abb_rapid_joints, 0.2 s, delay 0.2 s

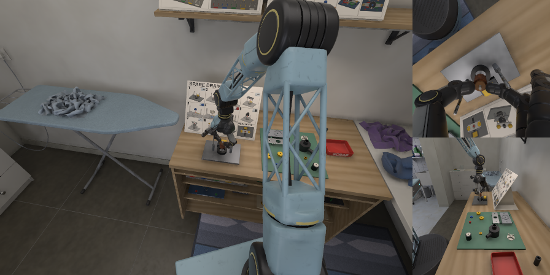R joints 16 36 13 108 -12 37 -27, 687 -68 880, -1 0 -100, 86 52 0, 20, tips 0 -24 158, 30 109 169, 0 19 160, -30 105 171. Torso joints 484. Camera 19 184 1638, 68 -17 -71, -24 -97 0
MoveAbsJ [15.9,36.3,12.5,108.3,-12.3,37.0,-26.9], vmax, fine, tool0;
g_MoveTo 19.6;
Set_thumb [0.0,-24.2,158.3];
Set_index [30.3,109.4,169.1];
Set_middle [0.0,18.6,160.4];
Set_ring [-30.3,105.2,171.1];
Set_torso [484.4];

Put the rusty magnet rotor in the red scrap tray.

MoveAbsJ [16.9,32.4,13.7,107.4,-10.9,41.9,-28.1], vmax, fine, tool0;
g_MoveTo 4.8;
Set_thumb [0.0,-15.2,154.3];
Set_index [30.3,99.7,174.5];
Set_middle [0.0,4.6,153.3];
Set_ring [-30.3,95.4,176.0];
